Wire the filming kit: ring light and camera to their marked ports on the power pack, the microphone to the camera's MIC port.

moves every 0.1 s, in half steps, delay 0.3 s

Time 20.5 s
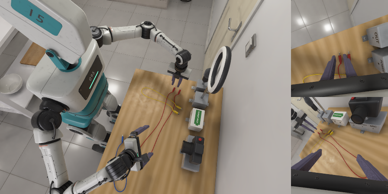C563 R502704296542574552513552416128e412692238 L546731391499600500589500455027e500671450

L500508500
L500520500
L500532500
L500536498500502500500
L500530500
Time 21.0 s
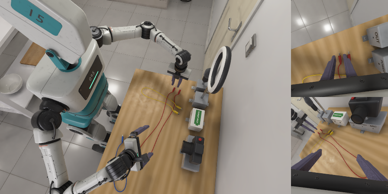C563 R502704296542574552513552416128e412692238 L546732391500600500589500455027e500672450

L500518500500500500473
L500508500
hold
hold
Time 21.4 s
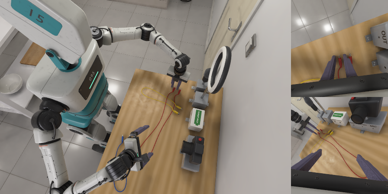C563 R502704296542574552513552416128e412692238 L546739391500600500589500454027e500674450

hold
hold
L500498500
L500488500
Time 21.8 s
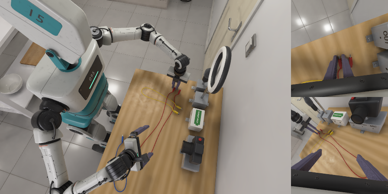C563 R502704296542574552513552416128e412692238 L546740391500600500589500454011e500675450

L500476498500500498500
L495464489499504496500
L492456477497508495500
L484458452493518489500
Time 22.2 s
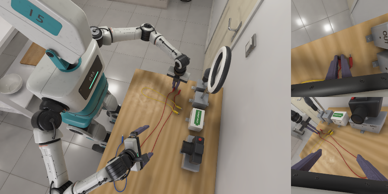C563 R502704296542574552513552416128e412692238 L546739391500600500589500454011e500675450

L474468428488526482500e502492500
L467482407482532478500
L464490393478538477500
L461496388476542477500
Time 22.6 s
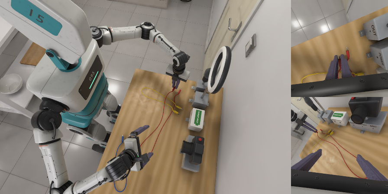C563 R502704296542574552513552416128e412692238 L544731385505600497585494448011e500672450

R500500502502500500460 L461496388474542477500
R504510509506500501460 L461494388471540480500e499522488
R511522520513500501460 L461494388469540483500e499522486
R521540534519500504460 L461496388470540485500e497528480
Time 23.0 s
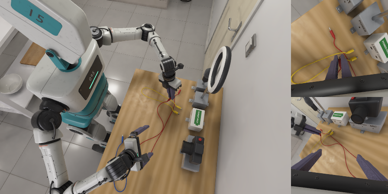C563 R502704296542574552513552416128e412692238 L537728363519596479564471429011e500675448

R528552547526500504460 L461496390468540485500e496534474
R531556552524500505460 L466496399469538489500e496530476
R529550551517500502467 L471496412471532492500
R521534536510500500500 L481498437481522496500
